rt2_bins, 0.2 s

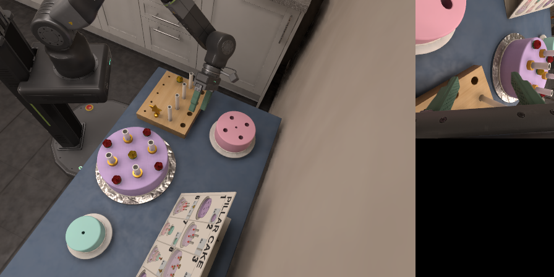R 520 -242 133, -34 -59 -73, -53 -52 67, 80. Base. Camera 427 -753 869, 14 46 -88, 99 -9 11

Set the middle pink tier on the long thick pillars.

0 161 142 121 102 150 140 50 128 128 128
